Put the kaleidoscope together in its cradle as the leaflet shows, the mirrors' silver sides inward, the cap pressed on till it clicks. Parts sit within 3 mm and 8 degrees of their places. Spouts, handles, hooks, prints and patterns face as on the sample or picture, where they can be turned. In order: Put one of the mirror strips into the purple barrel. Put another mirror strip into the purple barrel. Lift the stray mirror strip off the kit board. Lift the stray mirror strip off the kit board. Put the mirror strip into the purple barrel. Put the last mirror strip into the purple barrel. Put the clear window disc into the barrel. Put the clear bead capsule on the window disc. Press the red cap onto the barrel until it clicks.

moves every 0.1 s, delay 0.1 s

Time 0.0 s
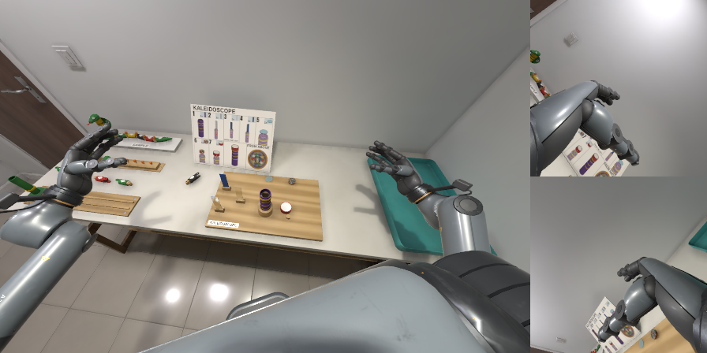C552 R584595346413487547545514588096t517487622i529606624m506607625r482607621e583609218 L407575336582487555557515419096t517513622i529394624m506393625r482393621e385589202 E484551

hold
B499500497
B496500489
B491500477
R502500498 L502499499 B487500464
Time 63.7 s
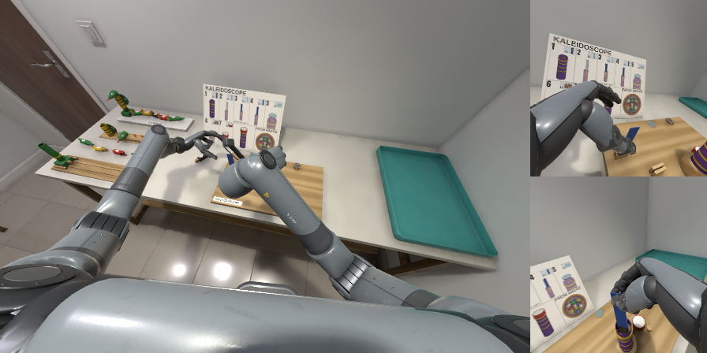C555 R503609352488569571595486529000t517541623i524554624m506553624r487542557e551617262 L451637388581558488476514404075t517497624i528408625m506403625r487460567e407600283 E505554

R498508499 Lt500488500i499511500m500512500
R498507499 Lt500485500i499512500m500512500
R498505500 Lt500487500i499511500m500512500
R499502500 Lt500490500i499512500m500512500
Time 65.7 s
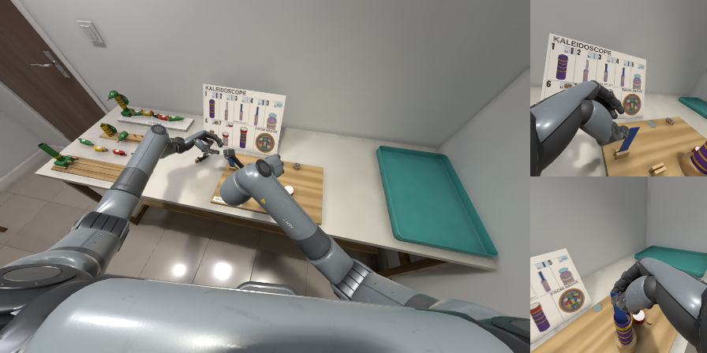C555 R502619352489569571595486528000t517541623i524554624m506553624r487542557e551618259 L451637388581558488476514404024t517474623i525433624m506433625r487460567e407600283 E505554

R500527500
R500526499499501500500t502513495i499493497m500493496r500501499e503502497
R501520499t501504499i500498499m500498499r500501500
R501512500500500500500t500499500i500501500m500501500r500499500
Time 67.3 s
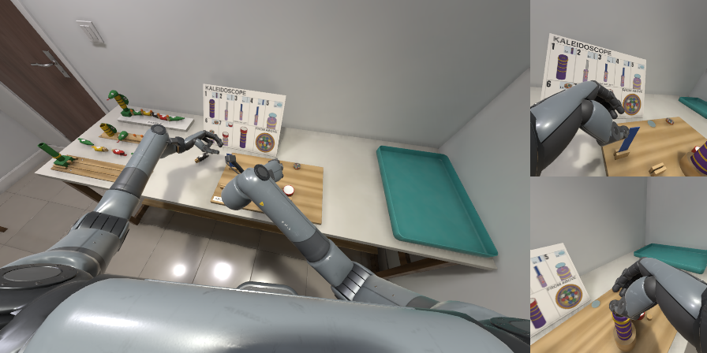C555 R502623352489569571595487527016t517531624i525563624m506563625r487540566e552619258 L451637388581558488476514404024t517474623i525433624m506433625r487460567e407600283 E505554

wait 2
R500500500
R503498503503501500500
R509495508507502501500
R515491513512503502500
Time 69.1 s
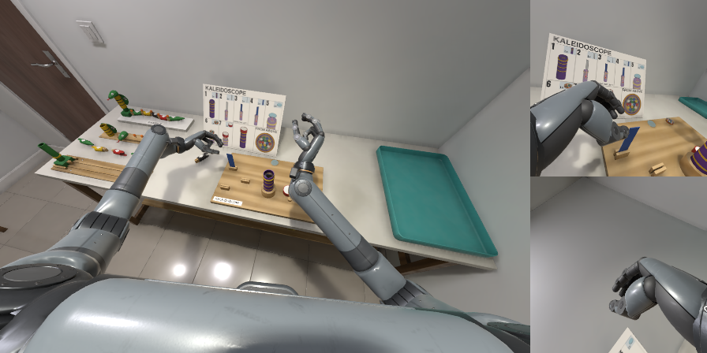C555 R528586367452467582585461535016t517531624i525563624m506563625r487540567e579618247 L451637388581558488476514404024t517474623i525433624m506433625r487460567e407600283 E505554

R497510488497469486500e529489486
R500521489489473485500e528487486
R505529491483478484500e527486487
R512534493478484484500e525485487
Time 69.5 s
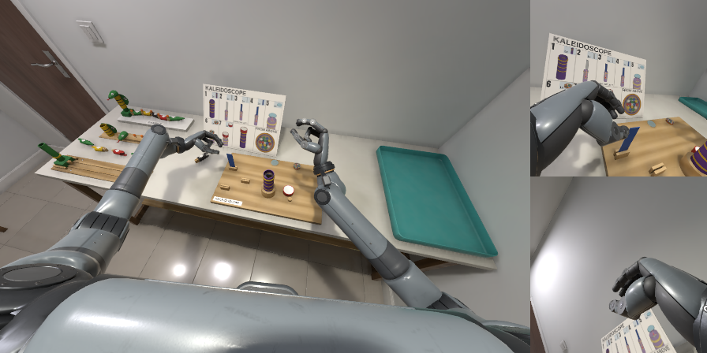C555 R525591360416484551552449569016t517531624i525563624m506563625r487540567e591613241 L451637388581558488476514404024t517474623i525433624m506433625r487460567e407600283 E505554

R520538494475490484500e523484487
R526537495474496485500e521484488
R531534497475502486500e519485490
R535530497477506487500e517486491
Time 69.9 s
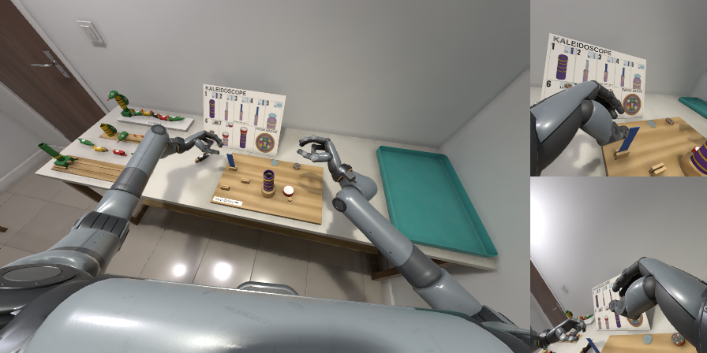C555 R533609357409521536529470591016t517531624i525563624m506563625r487540567e602606235 L451637388581558488476514404024t517474623i525433624m506433625r487460567e407600283 E505554

R536525498481509489500e514487492
R535519499484511490500e512488493
R532514499487511492500e510489495
R527510499491510494500e508491496
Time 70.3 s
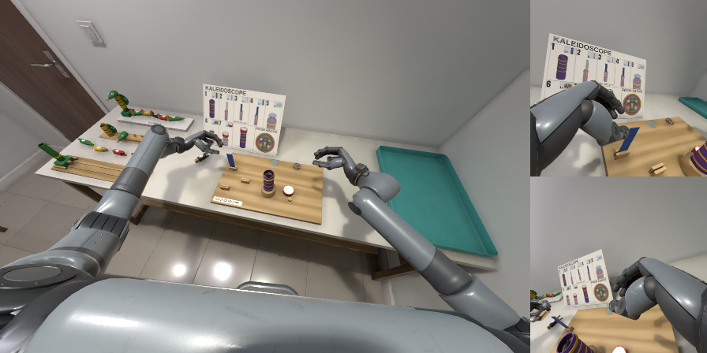C555 R549621356419547536537493593016t517531624i525563624m506563625r487540567e608600232 L451637388581558488476514404024t517474623i525433624m506433625r487460567e407600283 E505554

R520506499494508495500
R513503499496505496500
R505501500
R501501500
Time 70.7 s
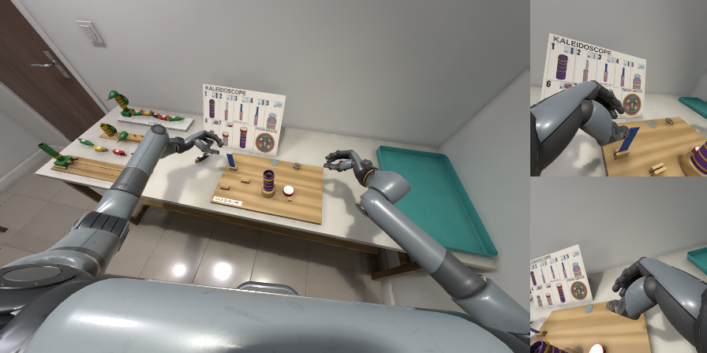C555 R559624356428557539548500588016t517531624i525563624m506563625r487540567e611598230 L451637388581558488476514404024t517474623i525433624m506433625r487460567e407600283 E505554

R500500500500500500500
hold
hold
L503502499t500495500i500504500m500506500
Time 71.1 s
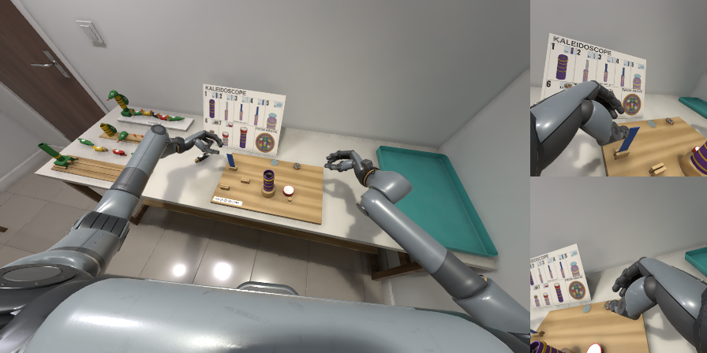C555 R559625356428558539548500588016t517531624i525563624m506563625r487540567e611598230 L451637388581558488476514404024t517474623i525433624m506433625r487460567e407600283 E505554

L506505498500499500500
L512510497i500504500
L516513496501500499500t500496499m500502499r500500499
L517514496501500499500t500499500r500500499
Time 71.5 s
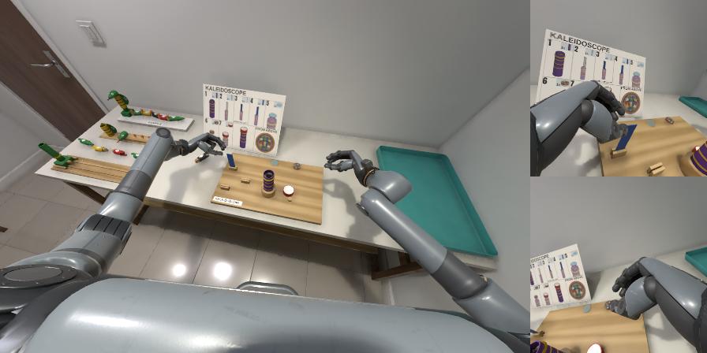C555 R559625356428557539548500588016t517531624i525563624m506563625r487540567e611598230 L455640387581557489477515404014t517469623i525437625m506439625r487460567e408601282 E505554

L515513496t500498499i500501499m500502499
L511509497t501493498i500504499m500505499r500500498
L507506498t500498501i500504501m500504501r500500501
L503503499i500502501m500503501
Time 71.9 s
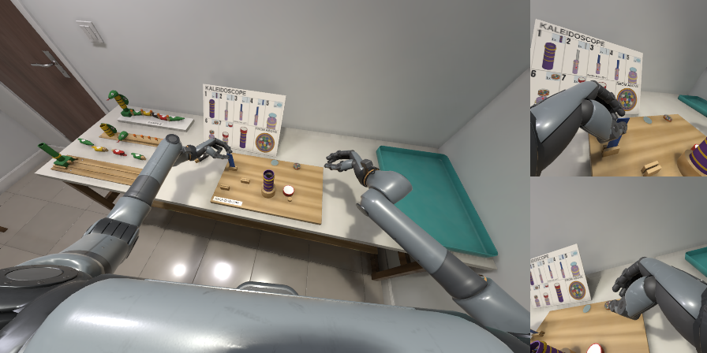C555 R559625356428557539548500588016t517531624i525563624m506563625r487540567e611598230 L460645385582557489477515404006t517464622i525440624m506442624r487460565e411604281 E505554

Lt499500502i500504501m500504501
Lt500496500i499506500m500505500
L500499500t500494500i499506500m500505500
Lt500494500i500505500
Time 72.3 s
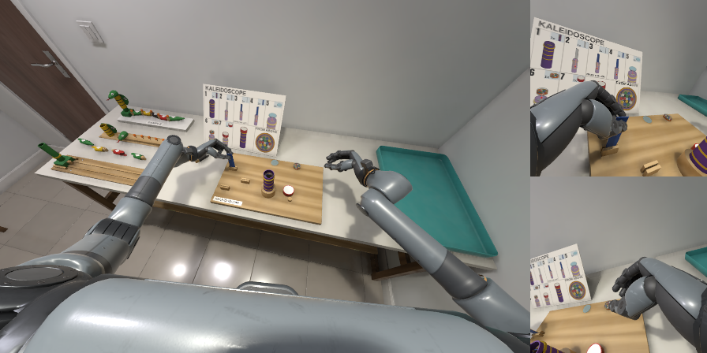C555 R559625356428557539548500588016t517531624i525563624m506563625r487540567e611598230 L461646385582557489477515404001t517463624i524445625m506447625r487460567e412604281 E505554

Lt500495498i500504498m500503498r500500499
Lt501488495i499507496m500506496r500500497
Lt502481492i499510495m500509495
Lt503481492m500509495r500500497
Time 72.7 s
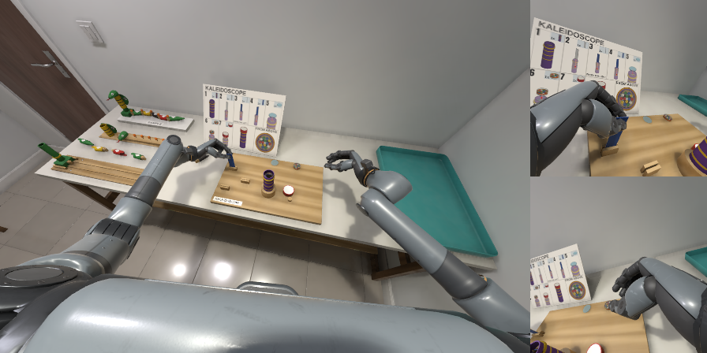C555 R559625356428557539548500588016t517531624i525563624m506563625r487540567e611598230 L461646385582557490477515404000t517461623i524447625m506448624r487460565e411604281 E505554

Li499510496r500500497
L500499500r500500497
L500496500i499511496r500500497
L500490499r500500497
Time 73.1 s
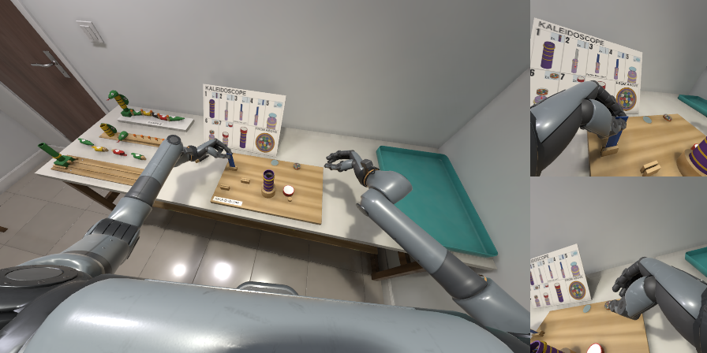C555 R559625356428557539548500588016t517531624i525563624m506563625r487540567e611598230 L461645385582557490477515404000t517460623i524447625m506448624r487460561e411604281 E505554

L500483499
L500476499r500499497
L500471498500497500500
L499467498500494500500
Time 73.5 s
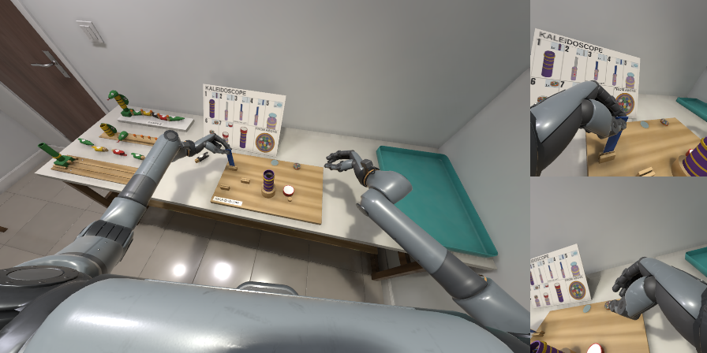C555 R559625356428557539548500588016t517531624i525563624m506563625r487540567e611598230 L461637385582557490478515404000t517461623i524447625m506448624r487459558e409604279 E505554

L499459498500490500500r500499499e479493484
L500453498500487500500
L502450497499486500500
L503450496499485499500
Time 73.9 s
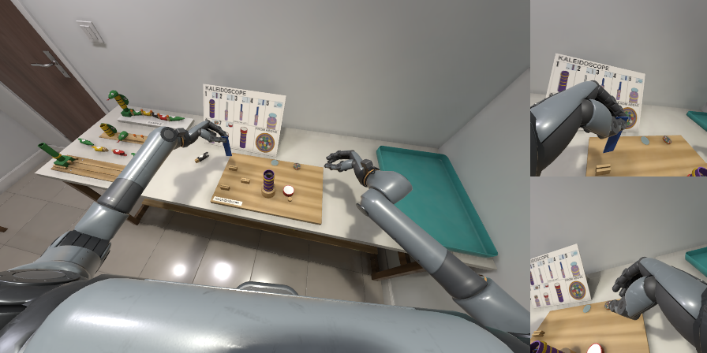C555 R559625356428557539548500588016t517531624i525563624m506563625r487540567e611598230 L461618385581558504494515401000t517461623i524447625m506448624r487458557e400601273 E505554

L508454493499483499500e499506486
L514462489499483499500e513518488
L520470484500482499500
L525480481499482500500
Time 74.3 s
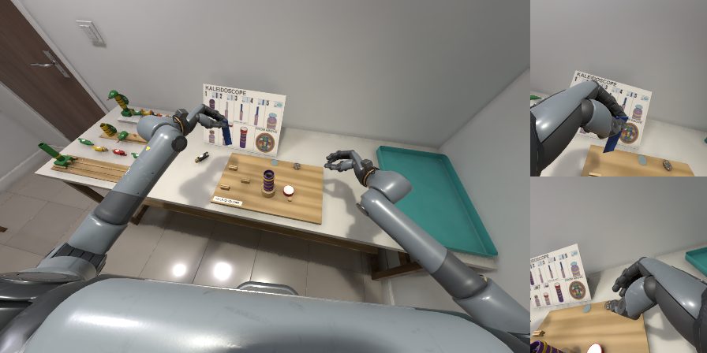C555 R559625356428557539548500588016t517531624i525563624m506563625r487540567e611598230 L465599382578558523519514403000t517461623i524447625m506448624r487458556e399603267 E505554

L531491477499482500500
L537499473499482500500
L540506471499483499500
L541511470499484499500
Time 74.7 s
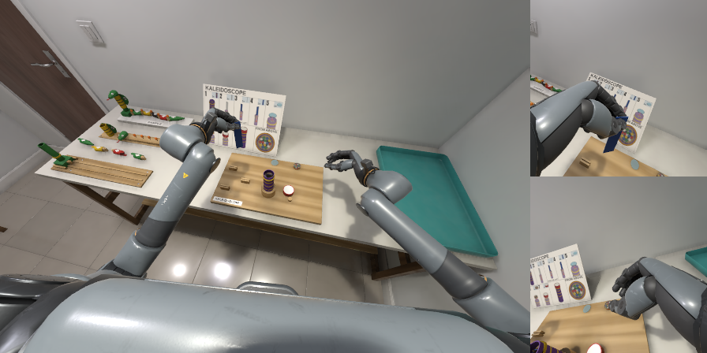C555 R559624356428558539548500588016t517531624i525563624m506563625r487540567e611598230 L478595371569558544545513412000t517461623i524447625m506448624r487458556e416616261 E505554

L543513469499485500500e544514479
L543513470499485500500e526506490
L540513473499487500500e511501502
L534513477499489500500e505499510
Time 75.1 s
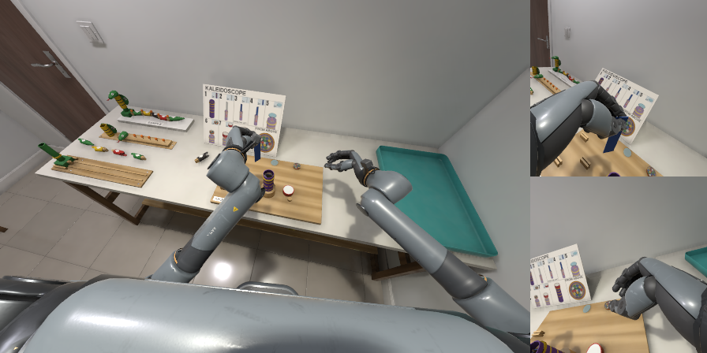C555 R559625356428557539548500588016t517531624i525563624m506563625r487540567e610598230 L496599358558557559564512425000t517461623i524447625m506448624r487458556e434622253 E505554

L523517484499492500500e500499510
L514519491499496500500e498499504
L506517496499499500500
L502513498
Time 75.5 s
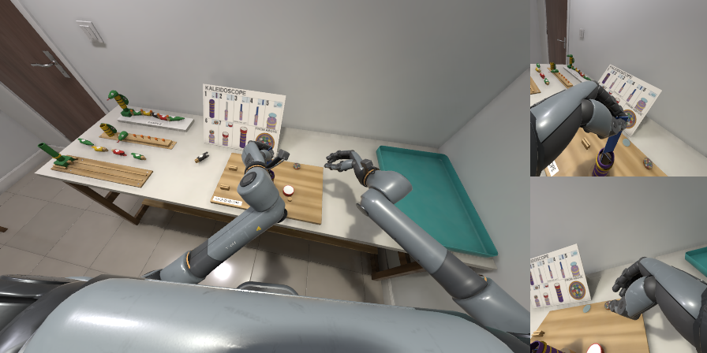C555 R559625356428557539548500588016t517531624i525563624m506563625r487540567e610598230 L504606352551557564572512432000t517461623i524447625m506448624r487458556e434622255 E505554

L500507500
hold
hold
hold
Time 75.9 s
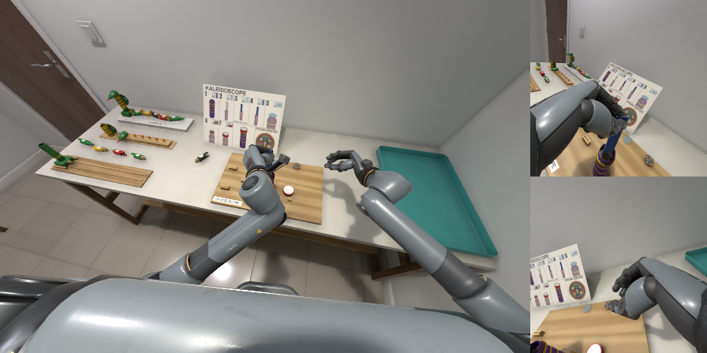C555 R559625356428557539548500588016t517531624i525563624m506563625r487540567e611598230 L504609352551558564572512432000t517461623i524447625m506448624r487458556e434622254 E505554

hold
L500503499501499500500
L501507498501498500500
L502509498
L502508498
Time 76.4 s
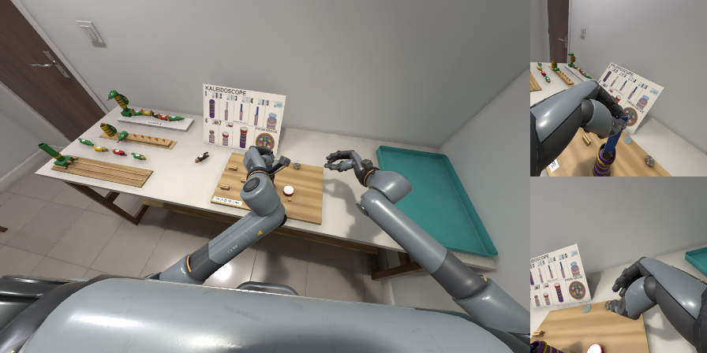C555 R559625356428557539548500588016t517531624i525563624m506563625r487540567e611598230 L505610351550557565573512433000t517461623i524447625m506448624r487458556e434622253 E505554

L502508498
L501508499
hold
L500501499
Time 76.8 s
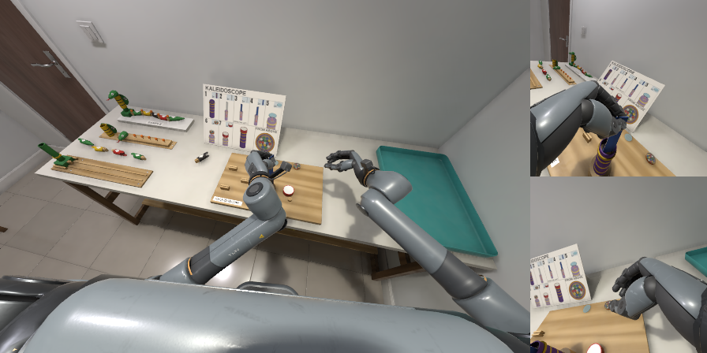C555 R559625356428557539548500588016t517531624i525563624m506563625r487540567e611598230 L505614351550557565573512433000t517461623i524447625m506448624r487458556e434622252 E505554

hold
L500500500
hold
hold
L500500500501500500500
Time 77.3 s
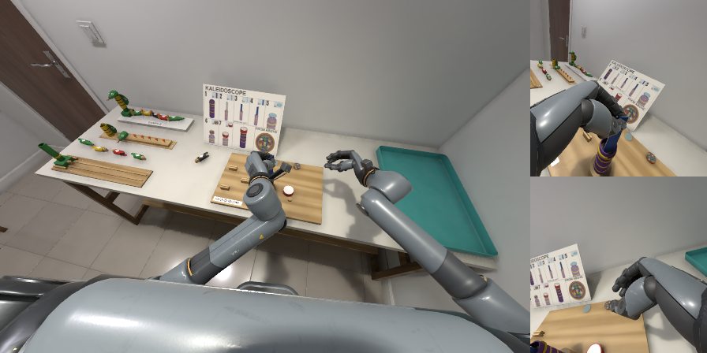C555 R559625356428557539548500588016t517531624i525563624m506563625r487540567e611598230 L505614351550557565573512433000t517461623i524447625m506448624r487458556e434622252 E505554

L500501500
L500503500
L500504500
L500504500
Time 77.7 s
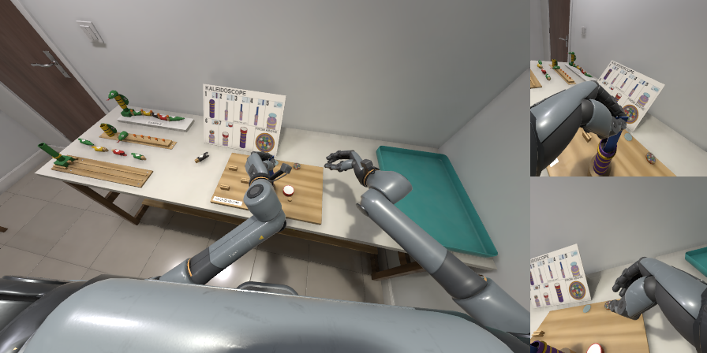C555 R559625356428557539548500588016t517531624i525563624m506563625r487540567e611598230 L506615351550557565573513433000t517461623i524447625m506448624r487458556e433622252 E505554

L500504500
L500503500
hold
hold
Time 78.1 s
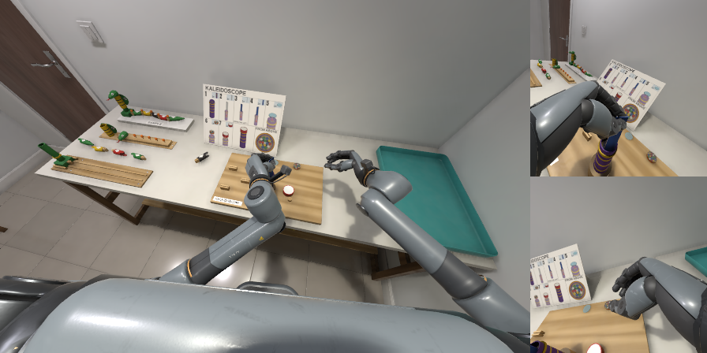C555 R559625356428557539548500588016t517531624i525563624m506563625r487540567e611598230 L506616351550557565573513433000t517461623i524447625m506448624r487458556e433622251 E505554

hold
L500504500e496499502
L500510500
L499517500
L499523500
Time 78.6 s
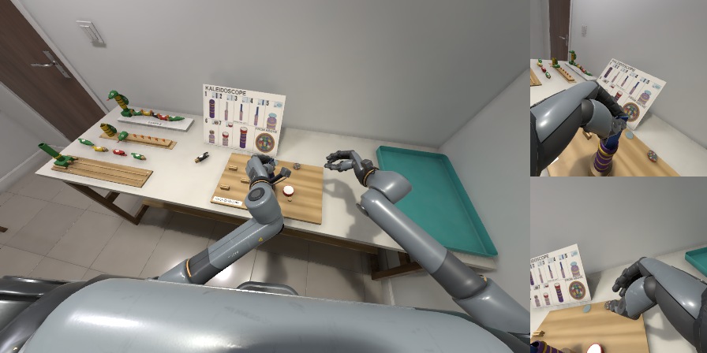C555 R559625356428557539548500588016t517531624i525563624m506563625r487540567e611598230 L506619351550557566573513433000t517461623i524447625m506448624r487458556e432622251 E505554

L500526499500500499500
L500526499t502486495i499508497m500506497
L500519500t501495499i500503499m500502499
L500512500t500501500i500499500m500499500
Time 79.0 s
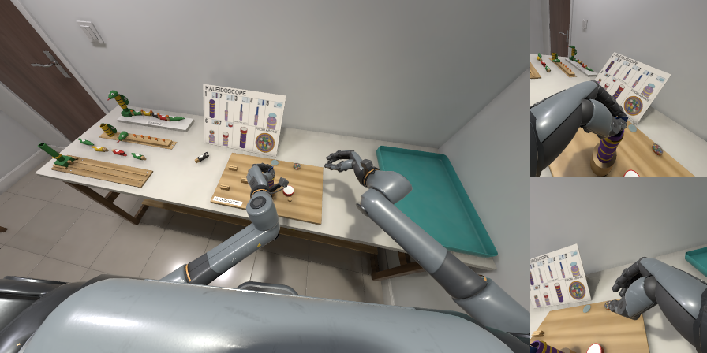C555 R559625356428557539548500588016t517531624i525563624m506563625r487540567e611598230 L506630351550556566573512433000t517461623i524447625m506448624r487458556e431622249 E505554

L500506500t500501500i500499500m500499500
Lt500501500i500498500m500498500
Lt500502500i500498500m500498500
Lt500506500i501493500m500493500r500501502
